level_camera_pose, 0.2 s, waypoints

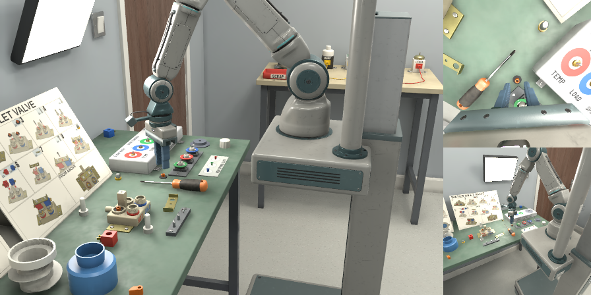R -176 555 1302, 0 100 1, -57 0 82, 29. Base. Camera 603, 0 36 93, 100 0 0
R456639576500600501443500582029 B500500500

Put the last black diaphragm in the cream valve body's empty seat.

R456642575500600501443500582020
